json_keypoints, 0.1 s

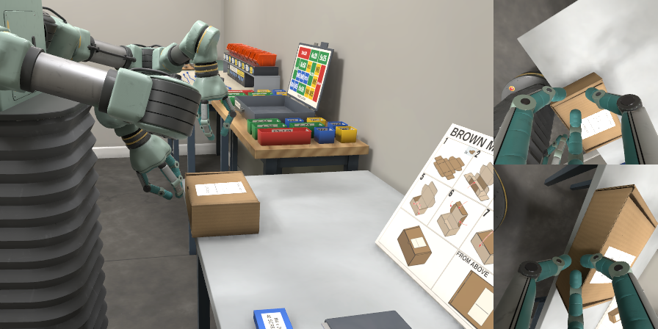R 379 91 78, 46 22 -86, 88 -1 47, 16, tips 0 -16 147, 14 8 147, -14 8 146. L 473 268 176, 12 2 -99, 98 17 12, 32, tips 0 24 147, 21 -12 146, -20 -12 147. Base. Camera 468 -1015 478, 7 95 -29, 100 -7 2
{"right": {"points": [324.0, 64.3, 180.6, 363.4, 91.2, 69.1, 395.3, 90.8, 86.1], "thumb": [0.0, -16.1, 146.9], "index": [13.9, 8.2, 146.7], "middle": [-14.0, 8.0, 146.4]}, "left": {"points": [458.4, 265.7, 295.2, 498.5, 272.6, 179.4, 447.6, 263.8, 172.9], "thumb": [0.0, 24.4, 147.0], "index": [20.8, -12.1, 146.4], "middle": [-20.3, -12.0, 147.0]}, "base": [0.0, 0.0, 0.000]}

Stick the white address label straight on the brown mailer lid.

{"right": {"points": [334.1, 80.9, 160.2, 373.1, 108.4, 48.6, 405.2, 108.0, 65.6], "thumb": [0.0, -15.4, 146.5], "index": [13.8, 7.8, 146.7], "middle": [-14.0, 8.1, 146.3]}, "left": {"points": [487.1, 220.4, 276.8, 525.2, 225.2, 160.1, 473.6, 218.1, 154.7], "thumb": [0.0, 24.4, 147.1], "index": [20.9, -12.1, 146.4], "middle": [-20.5, -12.6, 147.1]}, "base": [0.0, 0.1, 0.000]}
